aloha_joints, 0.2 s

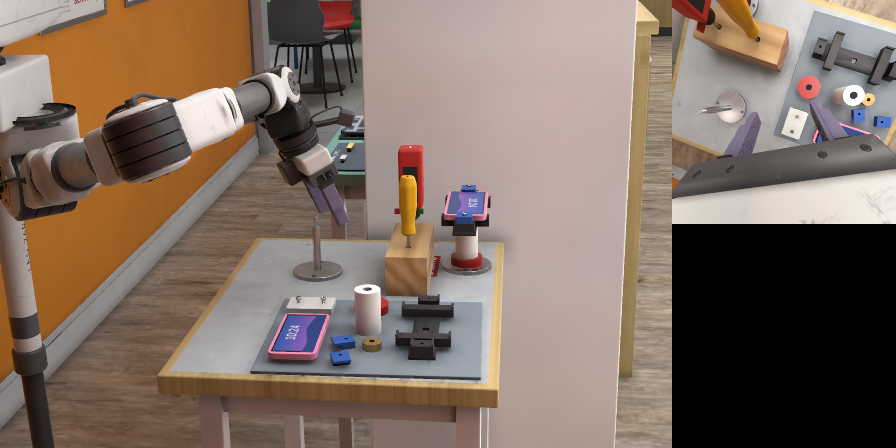R joints 50 108 -79 128 -88 73 54, 662 149 167, 34 19 -92, 48 -88 0, 69. Torso joints 630. Base. Camera 859 -1475 665, -11 95 -30, 99 11 -3
[0.875, 1.878, -1.380, 2.235, -1.534, 1.280, 0.935, 0.63, 0.630, 0.000, 0.000, 0.000]

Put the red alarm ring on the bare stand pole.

[0.808, 1.895, -1.501, 2.234, -1.741, 1.341, 1.432, 0.63, 0.631, 0.000, 0.000, 0.000]
